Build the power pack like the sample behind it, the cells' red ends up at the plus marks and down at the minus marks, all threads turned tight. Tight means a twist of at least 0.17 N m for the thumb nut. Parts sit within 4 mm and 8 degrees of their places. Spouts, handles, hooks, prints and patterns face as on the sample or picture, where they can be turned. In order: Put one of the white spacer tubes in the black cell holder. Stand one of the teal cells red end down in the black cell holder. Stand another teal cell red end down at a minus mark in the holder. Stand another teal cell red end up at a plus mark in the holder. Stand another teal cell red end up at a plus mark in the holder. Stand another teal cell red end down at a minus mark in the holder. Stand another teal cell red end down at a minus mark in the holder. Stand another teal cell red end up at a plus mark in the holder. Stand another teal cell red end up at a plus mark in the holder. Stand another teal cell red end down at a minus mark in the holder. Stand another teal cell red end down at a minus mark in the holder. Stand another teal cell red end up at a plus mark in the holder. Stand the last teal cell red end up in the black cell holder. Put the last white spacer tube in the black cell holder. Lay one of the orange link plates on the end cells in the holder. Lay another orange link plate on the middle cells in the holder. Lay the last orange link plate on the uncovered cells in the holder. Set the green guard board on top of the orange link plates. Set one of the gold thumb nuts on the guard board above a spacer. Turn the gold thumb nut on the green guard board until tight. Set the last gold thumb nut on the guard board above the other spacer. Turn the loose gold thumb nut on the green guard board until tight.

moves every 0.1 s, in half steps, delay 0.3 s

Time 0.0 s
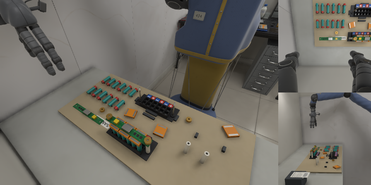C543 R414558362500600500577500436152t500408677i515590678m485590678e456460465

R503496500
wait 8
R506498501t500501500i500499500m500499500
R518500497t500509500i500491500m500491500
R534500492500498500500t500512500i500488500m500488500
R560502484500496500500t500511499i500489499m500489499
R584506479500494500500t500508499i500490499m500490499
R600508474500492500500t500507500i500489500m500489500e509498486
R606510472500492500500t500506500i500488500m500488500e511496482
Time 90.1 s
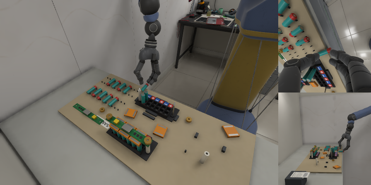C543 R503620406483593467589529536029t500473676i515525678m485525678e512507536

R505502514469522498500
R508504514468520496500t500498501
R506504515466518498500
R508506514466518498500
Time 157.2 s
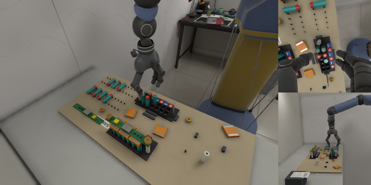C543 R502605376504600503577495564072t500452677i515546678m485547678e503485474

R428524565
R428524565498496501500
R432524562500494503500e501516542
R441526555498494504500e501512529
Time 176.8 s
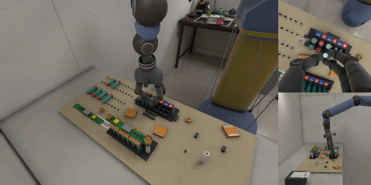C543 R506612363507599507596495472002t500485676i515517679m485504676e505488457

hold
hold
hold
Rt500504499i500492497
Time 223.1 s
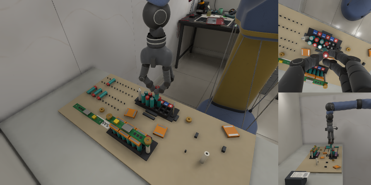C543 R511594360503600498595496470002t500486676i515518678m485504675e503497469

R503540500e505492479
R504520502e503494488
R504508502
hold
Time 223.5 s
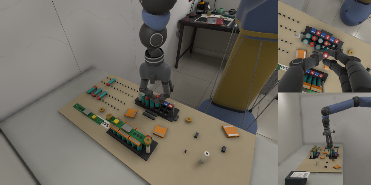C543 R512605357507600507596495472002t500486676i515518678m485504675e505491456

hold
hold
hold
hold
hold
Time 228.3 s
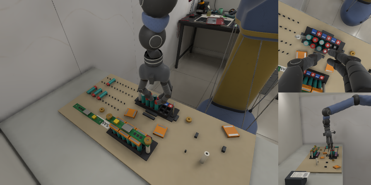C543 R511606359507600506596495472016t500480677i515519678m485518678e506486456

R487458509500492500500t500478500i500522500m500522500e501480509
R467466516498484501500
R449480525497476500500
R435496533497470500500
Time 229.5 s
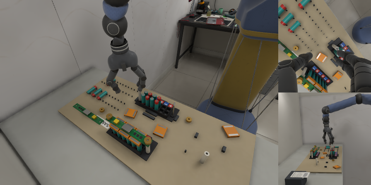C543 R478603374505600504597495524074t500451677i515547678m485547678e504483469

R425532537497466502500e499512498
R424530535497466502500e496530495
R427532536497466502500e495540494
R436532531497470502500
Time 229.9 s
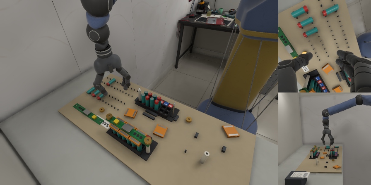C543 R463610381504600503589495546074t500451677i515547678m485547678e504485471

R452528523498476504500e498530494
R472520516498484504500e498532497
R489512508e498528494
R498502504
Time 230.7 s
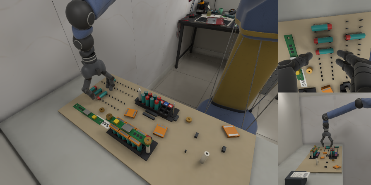C543 R444620389502600501572498569074t500451677i515547678m485547678e503495472

hold
hold
hold
R504502502
R504510502
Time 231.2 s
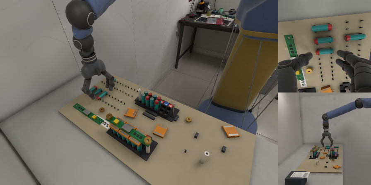C543 R444620389502600501572498570074t500451677i515547678m485547678e503495472

R504520502
R503522500501502502500
R503518500
R503510500498500501500
hold
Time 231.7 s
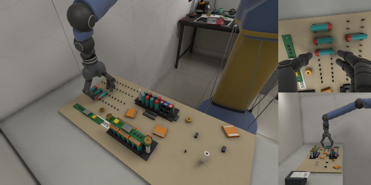C543 R444624390502600502572498570074t500451677i515547678m485547678e503497471

hold
hold
Rt500504500i500496500m500496500
Rt500512500i500488500m500488500
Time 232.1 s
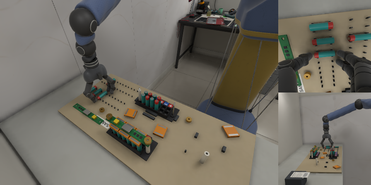C543 R444626390501600501572498569074t500451677i515547678m485548678e503497471

Rt500508500i500493500m500493500
Rt500505499i500498499m500498499
Rt500506498i500497499m500497499
Rt500510498i500493499m500494499
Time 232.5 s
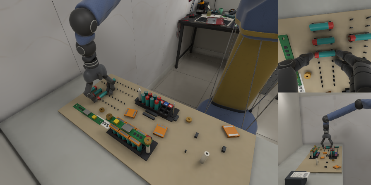C543 R444626389501600501572499569061t500456677i515540678m485540679e503497471

Rm500494499
R503490500t500510499i500490499m500493499
R506484501i500489499m500493499
R515478504i500487498
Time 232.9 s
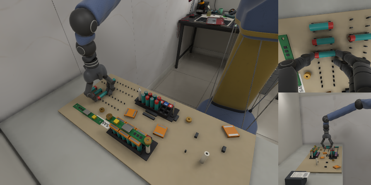C543 R444627390501600501572499569058t500459676i515541678m485539678e503497471

R527474507i500486498m500496500
R553478511500498500500
R575484515502496499500
R589492520502496499500
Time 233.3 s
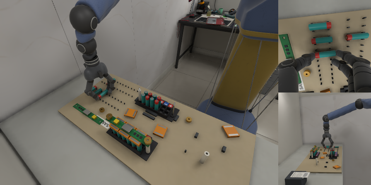C543 R446624390501600501572498569054t500461676i515542678m485532677e502496473

R597496521
R600498521500496497500e501500542
R600498521500494497500
R600498521
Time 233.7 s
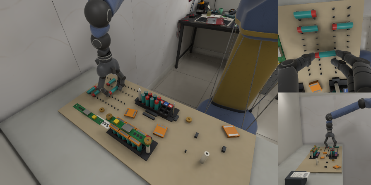C543 R465622394501600502570499571053t500460676i515541678m485531677e502495486

R600498521502496499500
R597498521502496499500
R589500517500496497500
R567506513e501502512
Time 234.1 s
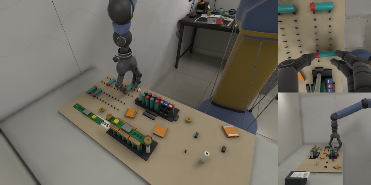C543 R483622398501600502568498573053t500460676i515541678m485531677e503495494

R544510510
R524512505
R510514503
R504510502
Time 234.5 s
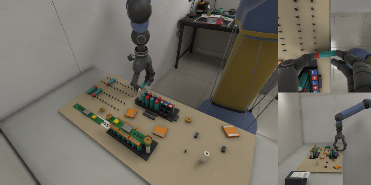C543 R500623401501600502566498575053t500460676i515541678m485531677e503497499

R503504500
hold
hold
R502496499500498500500
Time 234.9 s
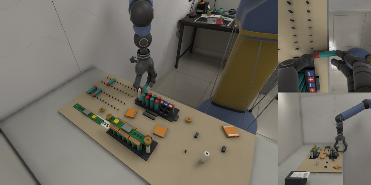C543 R502626401502600502566497575053t500460676i515541678m485531677e503497498

hold
hold
hold
hold
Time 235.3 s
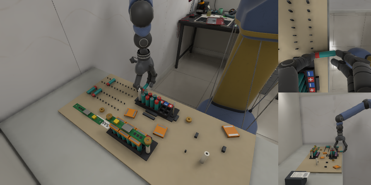C543 R502626401502600502566497575053t500460676i515541678m485531677e503497498

Rt500505499i500493499
Rt500501500i500499500
Rt500498500i500501500m500502500
Rt500497500i500502500m500503500
Rt500496500i500503500m500505500
Rt500494500i500506500m500511501
Rt500496500i500504500m500511501
Ri500500499
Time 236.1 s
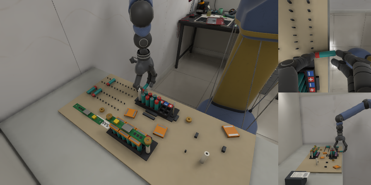C543 R502626401502600502566497575057t500458677i515543679m485532677e503497498

Ri500497499
Rm500502500
R504494502i500499500
R504490502
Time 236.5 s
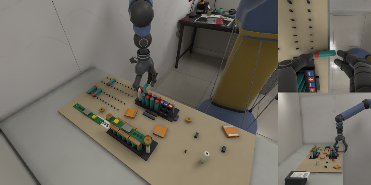C543 R502626401502600502566497575069t500454677i515546678m485544678e503497498

R501484502
R501476502
R503476500
R503480500
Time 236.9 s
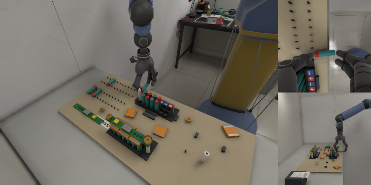C543 R502625401502600502566497575069t500454677i515545678m485545678e503497498

R503486500
hold
hold
hold
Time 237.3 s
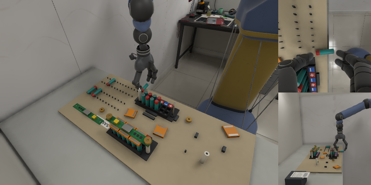C543 R502621401502600502566498575069t500454677i515545678m485545678e503497500

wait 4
R504496502497504502500t500508500i500492500m500492500
R505496504492508503500t500512500i500488500m500488500
R504494509488514504500t500512500i500488500m500488500
R504494512482520506500t500512500i500488500m500488500
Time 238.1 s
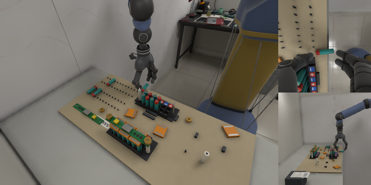C543 R502621401502600502566498575068t500454677i515545678m485545678e503496500

R507496512478524506500t500507500i500493500m500493500
R508496514475526506500t500503499i500498499m500497499
R508494514475528506500t500503500i500497500m500497500
R508494514474528509500t500504500i500496500m500496500
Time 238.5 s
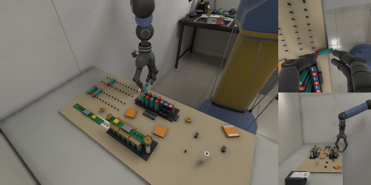C543 R502620403497600491575508566039t500469677i515531678m485530678e505499509

R507496512474526509500
R508496514473526507500t500501500i500499500m500499500
R508496514475526506500t500505499i500497499m500496499
R508496514475526506500t500501500i500499500m500499500
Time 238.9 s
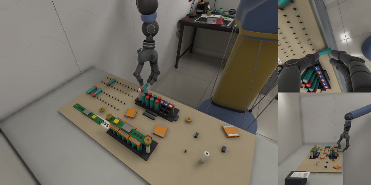C543 R503620405488596475586523546030t500473676i515527678m485526678e509505527

R508500514472524503500t500504499i500497499m500496499
R508502514471522501500t500498501i500500501m500501501
R505502514470522500500e539510573
R507502512466520498500
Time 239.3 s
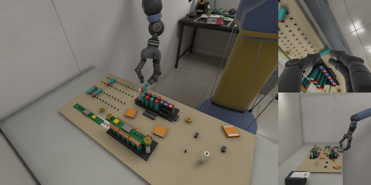C543 R504619407477589460591534523025t500476676i515524677m485523678e515510543

R507504512466520498500t500499500
R508506514466520498500
R508506514468518496500
R507506512468518496500e521494529
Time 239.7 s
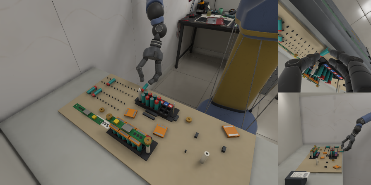C543 R504620410470579446594535500027t500475677i515525678m485524678e523512557

R507506512466518498500e505478506
R507506512466518498500e496482495
R505506511466518498500e488490484
R506508508465516496500e475494466
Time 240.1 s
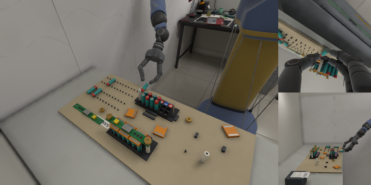C543 R505622412462564433593529475027t500474677i515525678m485524678e530512566

R508510507464514494500
R505510504465510493500
R503506500463508493500
R504508502463508493500
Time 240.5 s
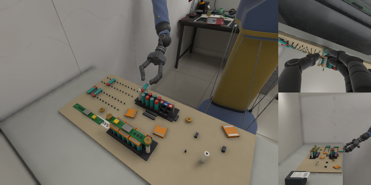C543 R506623414456550425590519460027t500474677i515525678m485524678e527510563

R503510500463508493500
R504510499464508491500
R506510498464508491500
R506510498465508493500
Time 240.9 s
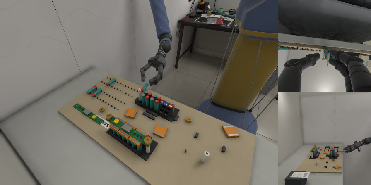C543 R506625415453532418587501451027t500474677i515525678m485524678e520513551

R504506495472506496500
R502502493482504499500e488544442
R504502492486504498500e497538472
R504502495488504497500e505540489
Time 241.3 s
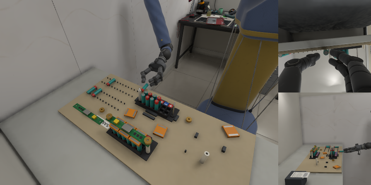C543 R506627415450515415584482448027t500474677i515524678m485524678e511521530

R504502495489502498500e506536498
R499500491489502498500e508534504
R496500488488502497500e510534510
R496498491490500497500e509526509
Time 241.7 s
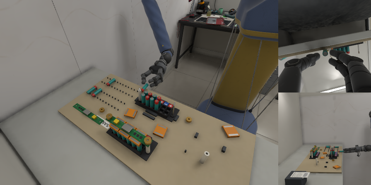C543 R505628413448506415582474449027t500474677i515524678m485524678e510531523

R498498494493500500500e505518504
R499496496
hold
hold
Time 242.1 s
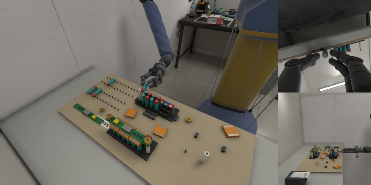C543 R504628411448501415581469450027t500474677i515524678m485524678e512536525

hold
R503496500499500498500
hold
hold
Rt500505500i500495500m500494500
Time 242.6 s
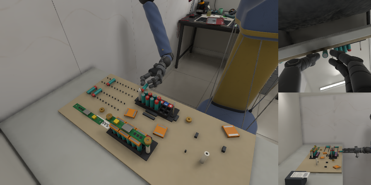C543 R504628411448500415581469450027t500474677i515524678m485524678e512537525

hold
Rt500505500i500494500m500494500
Rt500505500i500494500m500494500
Rt500505500i500495500m500494500
Rt500505500i500494500m500494500
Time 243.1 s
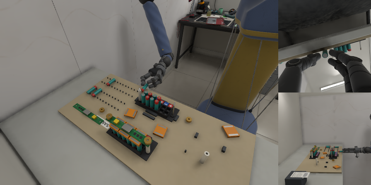C543 R504628411448500415581468450020t500478677i515521678m485520679e512537525

Rt500499500i500499500m500494500
Rt500499499m500494499
Rt500504499i500496499m500498499
Rt500509498i500493498m500497498
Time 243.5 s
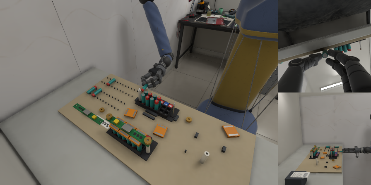C543 R504628411448500415581468450010t500483677i515517679m485514679e512537525

Rt500512496i500490496m500495497
Ri500489496
Ri500488495m500496498
hold
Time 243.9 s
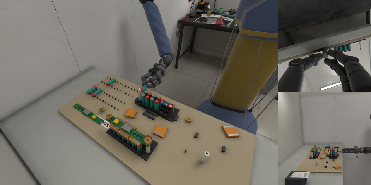C543 R504628411448500415581468450007t500484677i515517679m485509677e512537525

Rt500508497m500499500
R503490500501500502500
R503480498504500502500
R504470492510498503500
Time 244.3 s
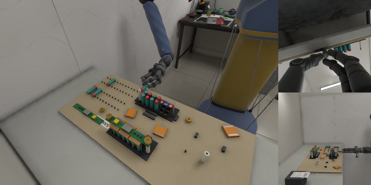C543 R504628411448500415581468450002t500486676i515517679m485504675e512537525

R506460488517496503500
R509454481526494506500
R513452473533492508500
R513450471537492507500
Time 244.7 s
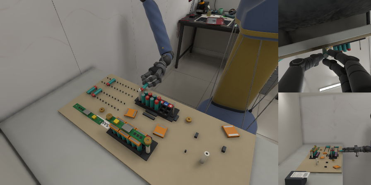C543 R504625410448503415581471449002t500485676i515517679m485504675e512533528

R513450471539490506500
R514450472537490507500
R514452472537490507500
R513452471537490507500
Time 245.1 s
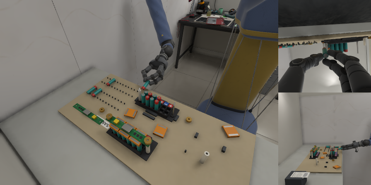C543 R506616404451520415584487448002t500485676i515517679m485504675e515518540

R513454471536490506500
R512458472535490504500
R513464473535490504500
R513470473535488504500
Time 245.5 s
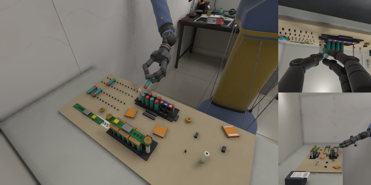C543 R509607398454540421588506452002t500485676i515517679m485504675e520507551

R513476473534486502500
R513480473534484502500
R513482471536482501500
R514484468537480500500
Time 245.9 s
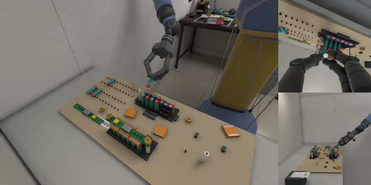C543 R511600392458557429590520462002t500485676i515517679m485504675e520505552

R514486468536480499500
R514486468534480500500
R514488468534480500500
R516490468535478497500
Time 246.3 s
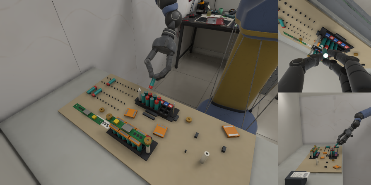C543 R513596386465572440594529481002t500485676i515517679m485504675e514508541

R517490465534476495500
R517492465534476495500
R516494468531476495500
R517496465530474493500e484488400
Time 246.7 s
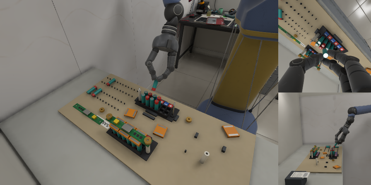C543 R515594380474585455595530503002t500485676i515517679m485504675e507511521

R517498465530474490500e487472401
R516494464530472490500t500507497i500487495e491462400
R514496465527472490500
R514500468526472488500
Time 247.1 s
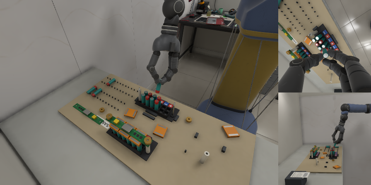C543 R518594373485594470594523526002t500485676i515517679m485504675e503511501

R514500468526474488500e505432402
R513506471523476491500e508424410
R511518475521478492500e513436409
R507534482514486495500e512464432
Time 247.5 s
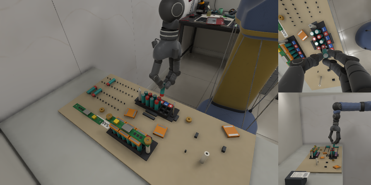C543 R520594366498599489587507549002t500485676i515517679m485504675e502504479

R504552495506494498500e509478459
R501546502e507482475
R501530502e503490488
R504514502e503498490
